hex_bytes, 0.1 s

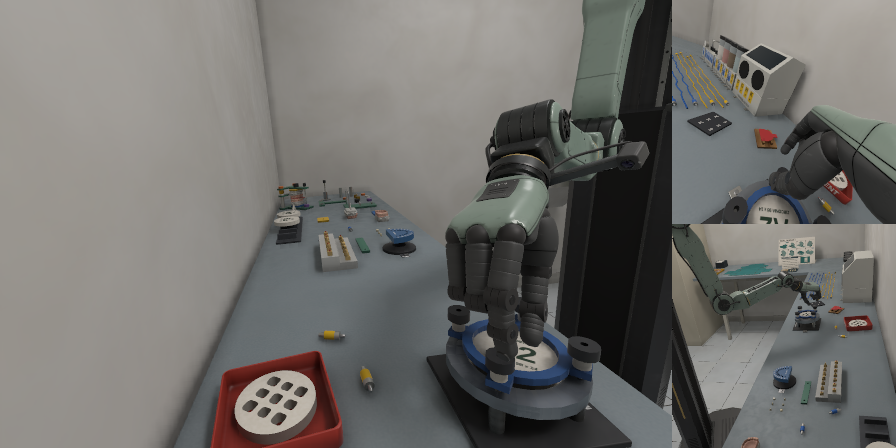R 158 189 264, -6 94 -34, -76 -26 -59, 20, tips 20 29 149, 20 84 150, 8 53 90, -13 48 79. Camera 317, -2 25 97, 100 8 0

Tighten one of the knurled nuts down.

80580280180E8366F7D39800800800800800800800800800800800800
